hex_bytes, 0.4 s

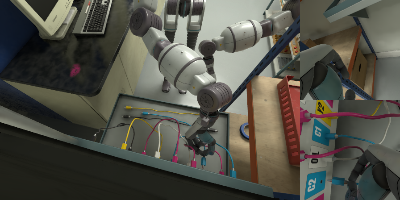R 176 636 80, 39 55 -74, -65 73 20, 0, tips 24 53 133, 27 69 136, 9 56 78. L 291 837 522, 0 100 0, -34 0 94, 16, tips 24 -32 133, 25 -84 135, 9 -54 93. Base. Camera 1539, -7 88 46, 100 7 0

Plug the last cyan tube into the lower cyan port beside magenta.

80D7F7801800800800FFF800800800800800800800800800800800800800800800DC3800800800800800800800800800800800800
